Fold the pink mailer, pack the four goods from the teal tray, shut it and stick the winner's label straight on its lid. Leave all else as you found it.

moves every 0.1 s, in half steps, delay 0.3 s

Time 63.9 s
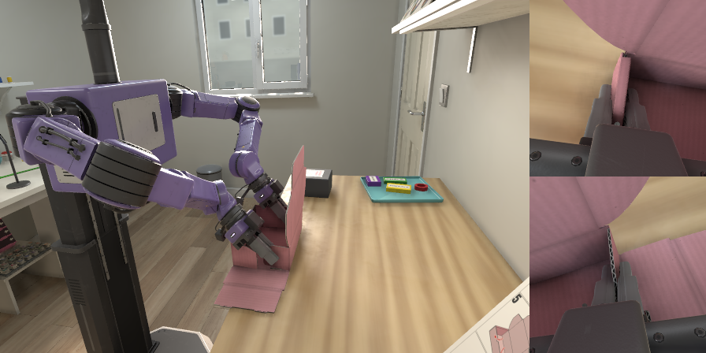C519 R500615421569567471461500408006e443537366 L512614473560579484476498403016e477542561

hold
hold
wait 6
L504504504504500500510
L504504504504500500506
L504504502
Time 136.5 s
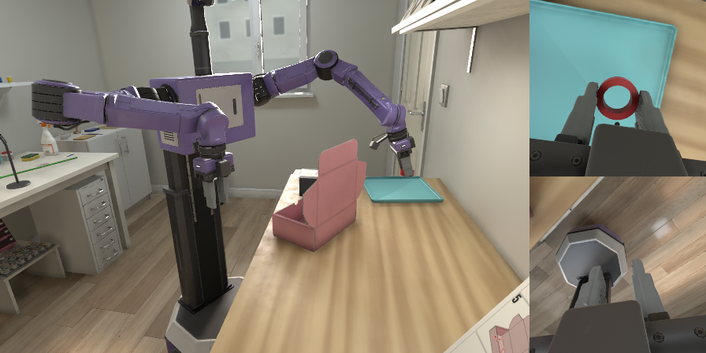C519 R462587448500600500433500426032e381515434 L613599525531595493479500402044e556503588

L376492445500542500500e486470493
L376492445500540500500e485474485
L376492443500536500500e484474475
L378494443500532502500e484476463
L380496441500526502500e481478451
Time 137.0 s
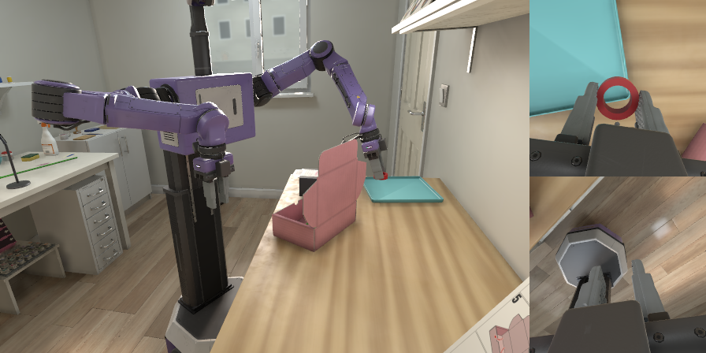C519 R462587448500600500433500426032e381515434 L587597515528595485452500412044e553495588

L382498439500522502500e478482441
L386500435500516500500e474486429
L389500429500512500500e469488422
L395500420500510500500e465494414
L403500414e461502412
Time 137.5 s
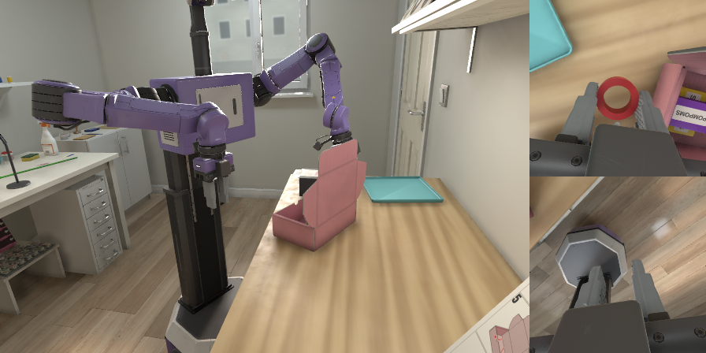C519 R462587448500600500433500426032e381515434 L561596501524595480436500424044e548490576

L406500408e456508411
L410500405e453514413
L410500403e449520415
L412500403e447526419
L419508413
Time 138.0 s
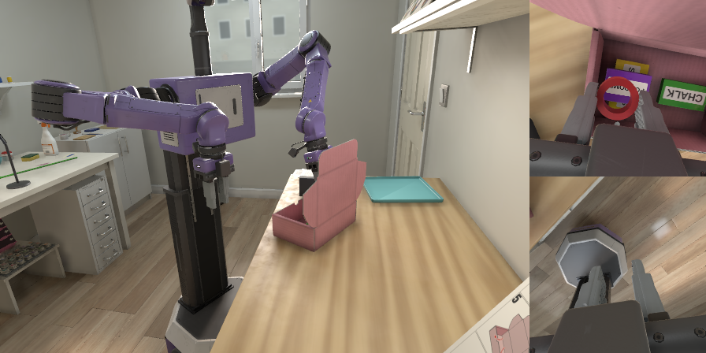C519 R462587448500600500433500426032e381515434 L537596479523595480432501426044e539490556

L433524428
L457550453
L478578475e483554459
L496586492
L502574502
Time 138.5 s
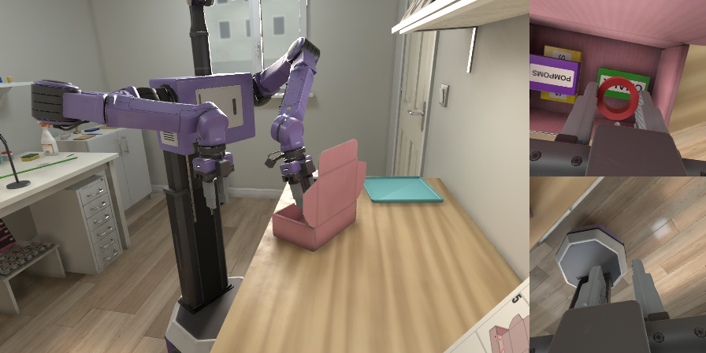C519 R462587448500600500433500426032e381515434 L522600463523595480432501426044e528498539

L504548502
hold
L500508502
hold
hold
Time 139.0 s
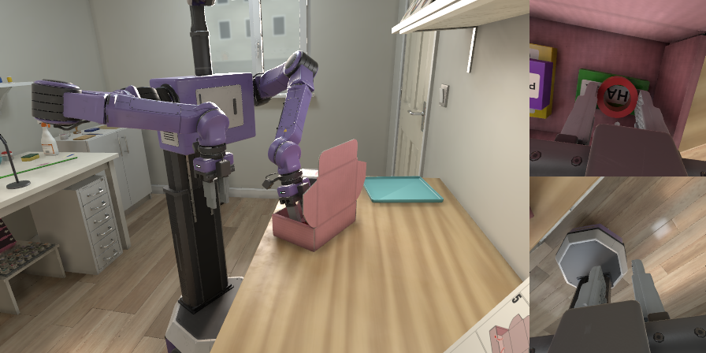C519 R462587448500600500433500426032e381515434 L521615462523595479432500426044e526507534

hold
hold
R500500500500500500504 L500500500500500500512
hold
hold
hold
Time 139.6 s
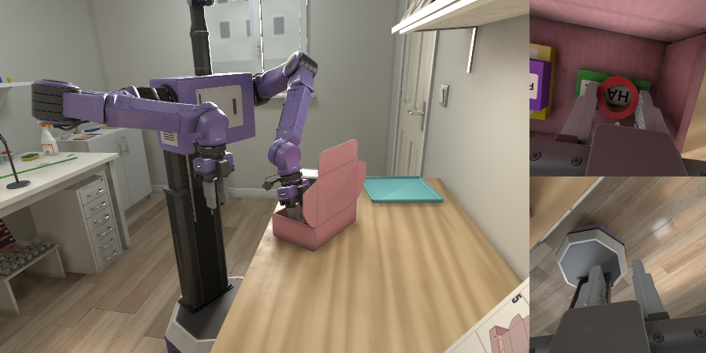C519 R462587448500600500433500426036e381515434 L521615462523595479432500426056e526507534

R502498500 L500492502
R516490497500488496500 L500456502
R530482496500476494500 L502420502500502500500e514454529
R542476495500466492500 L510402507498506500500
R546474495500464492500 L519414519496514500500
R548474495500464492500 L534432532494524500500
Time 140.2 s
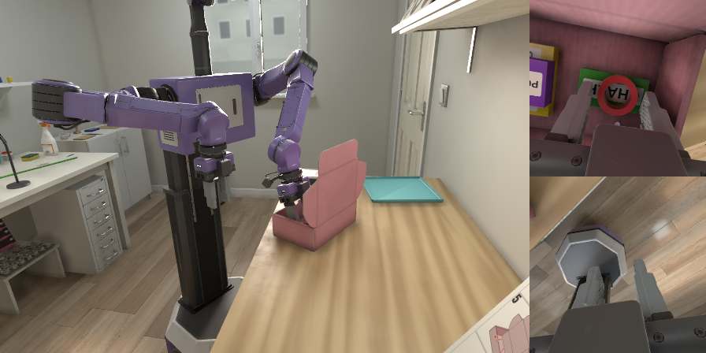C519 R464586447502600500437501422036e383514434 L521608462523595479432500427056e527502536

R548474493500464492500 L545448543492534500500
R546474493502464492500 L551458551492538500500e568478592
R548474495502464492500 L553464553492540500500e570490598
R546474495500464492500 L551466553490540499500e566500602
R546474495500466492500 L551464551490540499500e561506606
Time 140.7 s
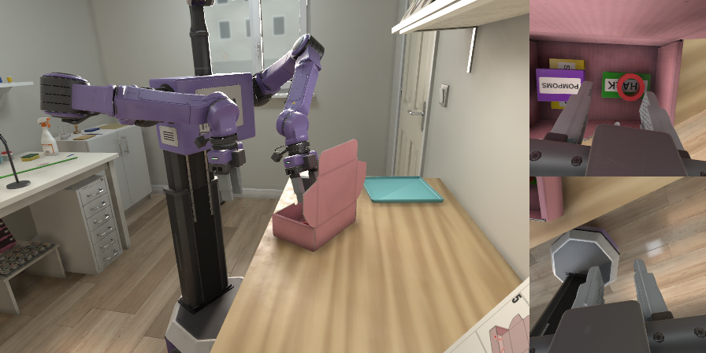C519 R476580445508600502464505407036e389511433 L530592471517594469417496444056e537492552

R546474493500466492500 L551464553490540499500
R546474493499466490500 L551464553492540500500
R546474495499464490500 L551466553492540500500
R546476495502464492500 L551464553492540500500
R546474495502464492500 L549464553490540499500
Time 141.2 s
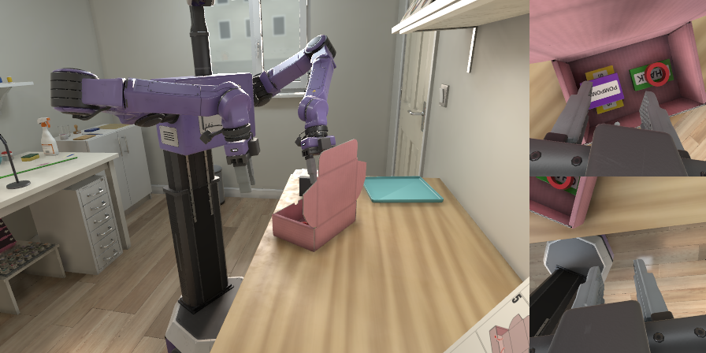C519 R486574444513599505491506401036e396510432 L541584483506591458404493473056e550494576

R546474493500464492500e532506496 L549464553490540499500
R546476491499462490500 L549466553490540499500
R545480489499462490500 L547466551492540500500e507550586
R545482487500464492500 L547468543490540501500e504548566
R545484485500464492500 L544472531490538499500e503540544
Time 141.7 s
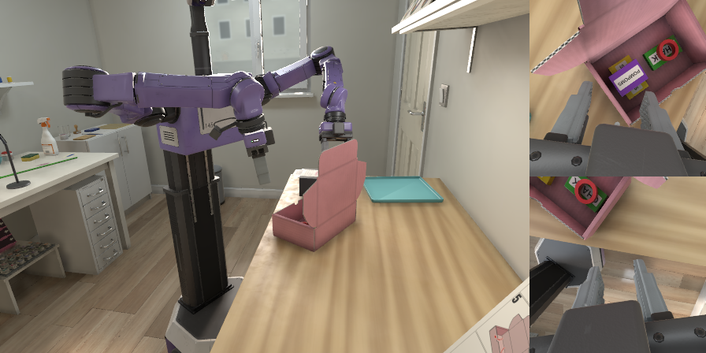C519 R497568443518598510521506402036e403510431 L552576495492587451400493504056e556503600

R543488483500466492500 L541478516490540499500
R541490481501466490500 L538484502490540499500
R539494478502466492500 L537488486490542499500
R541496475500466492500 L536492474490542499500
R540498473500466492500 L534494464490542499500
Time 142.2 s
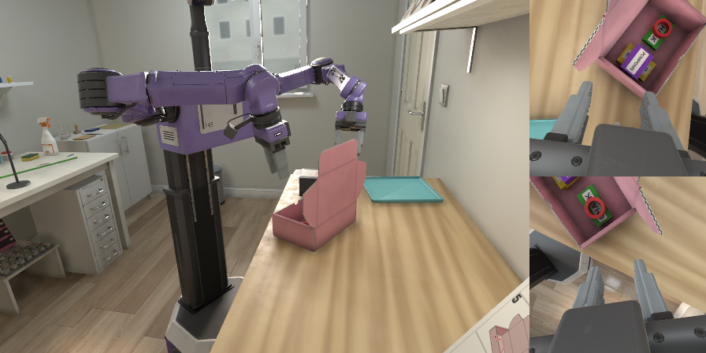C519 R506565440520597515545504411036e411511431 L561570500479583449405495531056e557511609

R541500475499466490500 L532498460490540501500
R539504476500468492500 L530504460490538499500
R535510478500470492500 L526508464492534498500
R523508485500480496500 L516508475494522498500
hold
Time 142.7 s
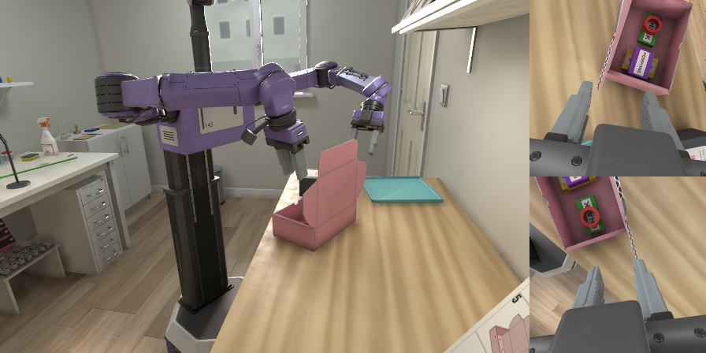C519 R515565434521596521567501426036e420514432 L569569493463580452420499560056e560515597

hold
L498498502500500500500
hold
hold
hold
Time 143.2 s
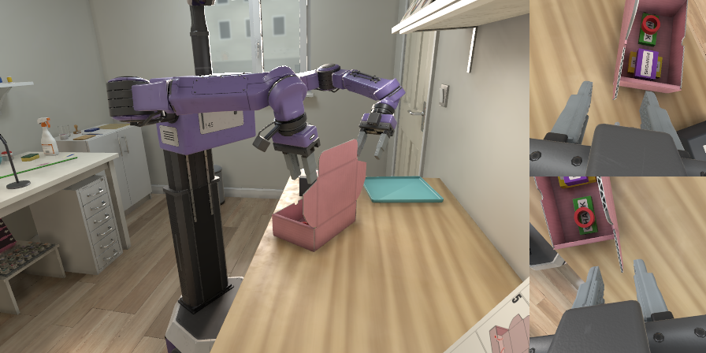C519 R518566432521595522574500432036e423515432 L571571490459579454426501568056e560517591

Le502518504
Le504536506
Le504540506
Le502542508
Le502538504
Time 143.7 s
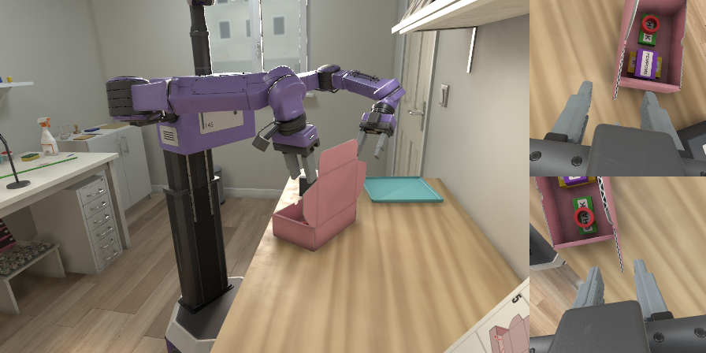C519 R518566432521595522573500432036e423516432 L571571490458579455427500568056e560519591

L500500500
hold
hold
hold
R506522506e504516500 L491518489500500500480
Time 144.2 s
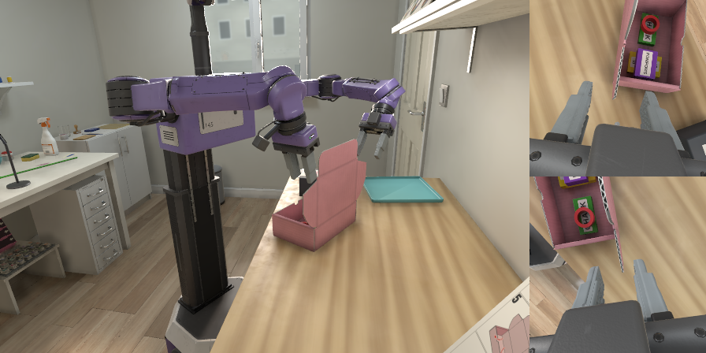C519 R518566432521595522573500432036e423515432 L571571490458579455426500568056e561526592

R513546509e510526499 L481538477
R517564513e512534499 L474554468
R517562511 L476552467
R511544509 L483536477
hold
hold
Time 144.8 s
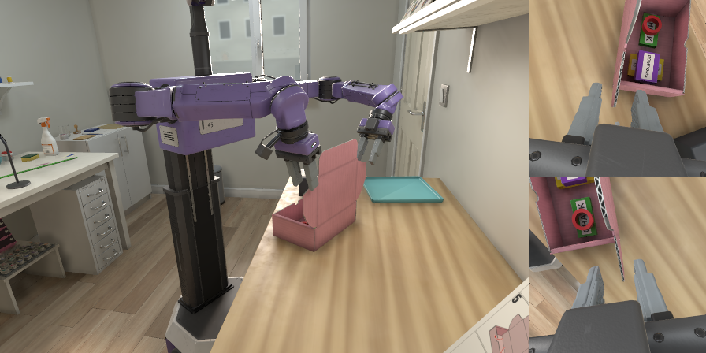C519 R520574434521595522573500432036e425520432 L568577486458579455427500568036e561529588

hold
hold
R500500498500500500464 L500500500500500500464
hold
hold
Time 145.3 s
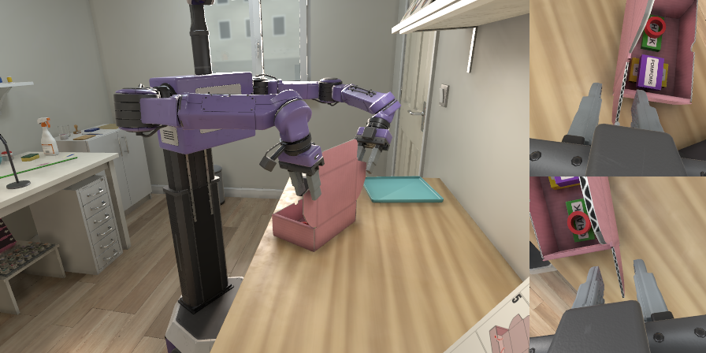C519 R521578435521595522573500432036e426521432 L566580484458579455426500568036e561529587

hold
hold
hold
hold
hold
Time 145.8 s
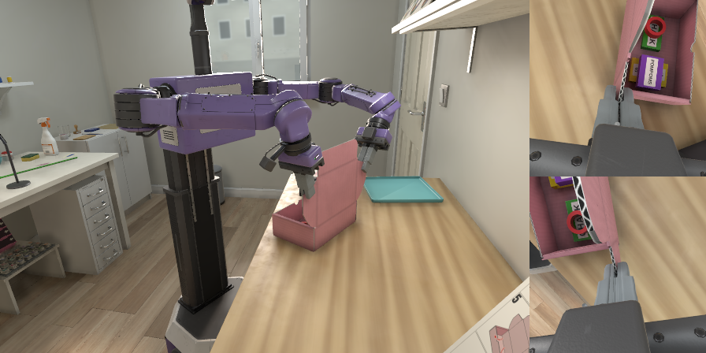C519 R521578435521595522573500432002e426521432 L566580484458579455427500568006e561529587

R500500502500502498500 L500500500500498500500
R496500504500516498500 L496500502498484500500
R493500508500530498500 L492500506498470498500e502500540
R491500513500542496500 L489500509498458498500
R491500513500546496500 L487500509498456498500
R493500514500546498500 L486500507498456500500
R493500512500546498500 L488500505498456500500
R495500514500544498500 L486500503498454500500
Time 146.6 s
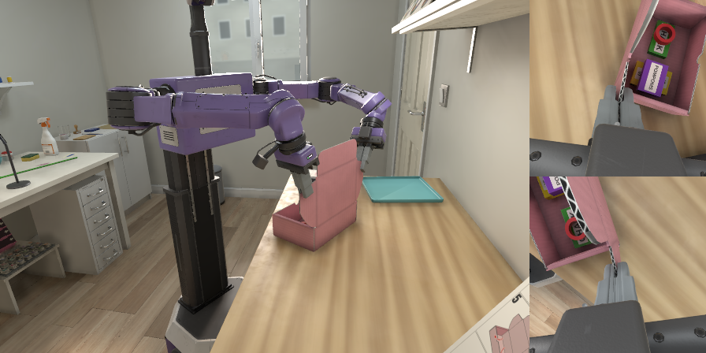C519 R519578436527595516556498418002e421519431 L565580485471579446413502550006e561528596

R495500514500544496500 L486502503496454500500
R495500516500544498500e488486501 L484502503496454500500e497486520
R495500516500546496500 L484502503496456498500e497486516
R497500516500546498500 L486502501498456498500e498486508
R499502516500546496500 L486502499498456500500e500488500
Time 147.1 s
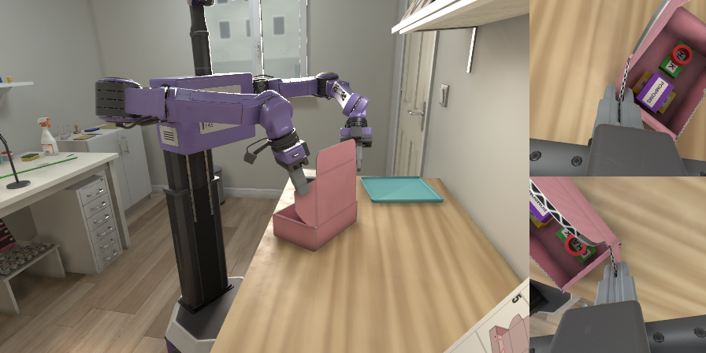C519 R518578439533594505525496403002e417515431 L562580486492577437401503516006e560524603

R499500516502544498500 L486502499496456500500e502492492
R499502516502544496500 L486502499496454500500e501498486
R501502516500544496500 L486502499496454498500
R501504516500544494500 L486502499496454498500
R501502516500544494500 L488502497494454498500
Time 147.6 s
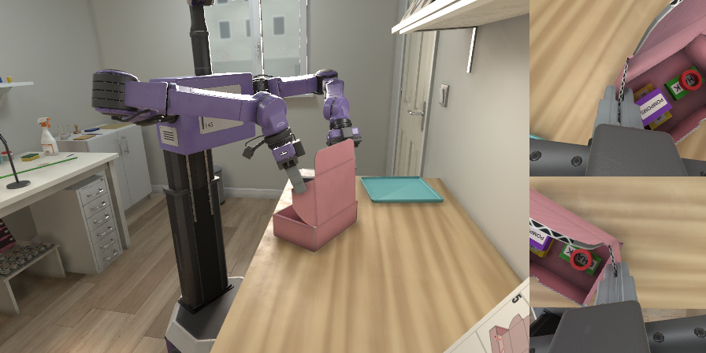C519 R517579443535593491485496401002e417511432 L559581487517575436402503478006e560522603

R501502518500544494500 L488502497492454498500
R501504518500544492500 L486504497492456496500e503510454
R501504518497542490500 L484504499490456495500
R499506520495540486500e523484509 L484506499488458493500
R495508520493538482500e518488507 L482508501483460491500
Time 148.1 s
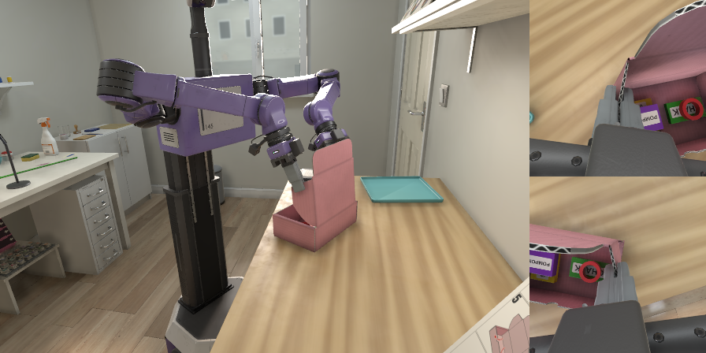C519 R517579447535591478452497412002e420506434 L555581486539572442416502446006e560522596

R491514523489532479500 L480512505479468485500
R485518523482524473500 L479516511475476480500
R481522523478512471500 L479520515472486474500
R479526523474504470500 L481522517470494470500e497554488
R479528521472500470500 L481526517470500468500e496560492
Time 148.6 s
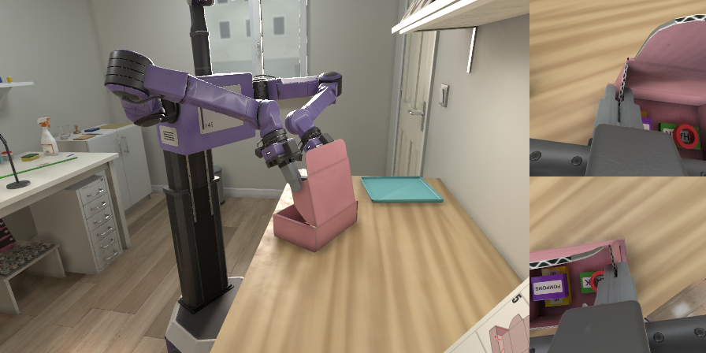C519 R515582451542581460431500427002e425503436 L551584488560558445433499426006e561526587

R479528521472500470500 L481526517472502468500
R487520515481500479500 L487518511481500477500
hold
hold
hold
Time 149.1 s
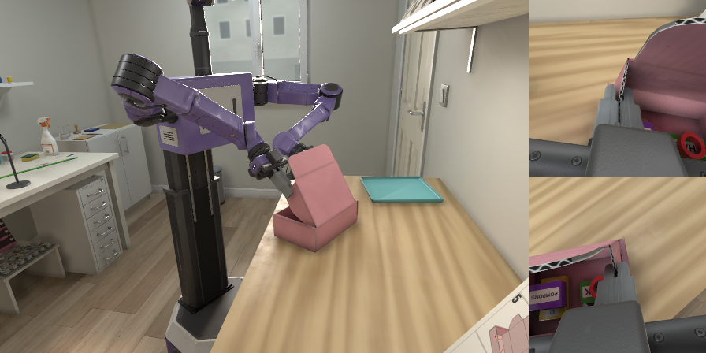C519 R511587455557562446431501428002e429507436 L547588491570532436433499426006e560537584

R500500500500500500540
R500500500500500500540
R500500500500500500540
R500500500500500500535
hold
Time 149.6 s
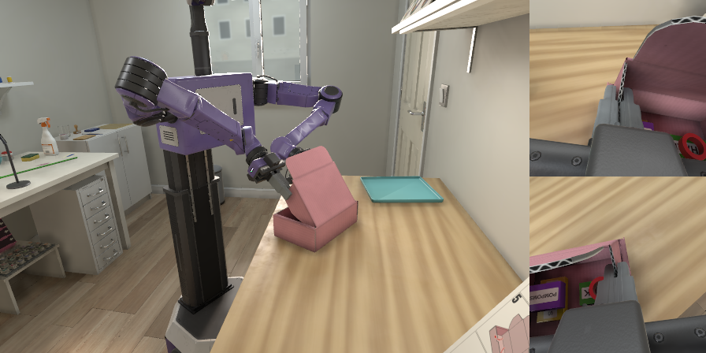C519 R511587455557561446431501428031e429507436 L547588491571531436433499426006e559538584

hold
R498496502500498502500
R485482513
R474466526502494504500e474482498
R474458526503484510500
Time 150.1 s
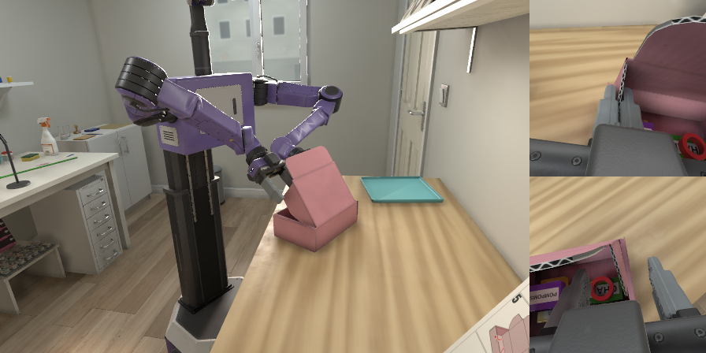C519 R511587456557561446431501428066e429507436 L547588491571531436433499426006e559538584

R483460515503472518500
R492468504503466524500
R498472500503464524500
R498474500503466524500
R500474500503466522500
